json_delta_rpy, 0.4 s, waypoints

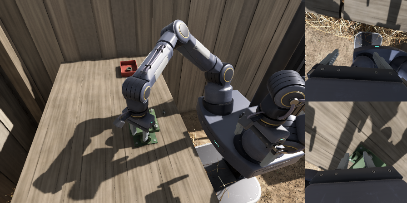R 530 14 87, 0 0 -100, 64 -77 0, 44. L 220 220 173, 0 0 -100, 0 -100 0, 110. Base. Camera 607 440 641, -22 -72 -66, -96 29 0

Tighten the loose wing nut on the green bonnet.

{"right": {"position": {"x": 24.1, "y": -25.2, "z": -0.6}, "rotation": {"roll": 0.1, "pitch": -0.1, "yaw": 0.0}}, "left": {"position": {"x": 0.1, "y": 0.4, "z": -0.1}, "rotation": {"roll": -0.1, "pitch": 0.0, "yaw": 0.0}}, "base": {"forward": 0.0, "left": 0.1, "turn_left": 0.0}}
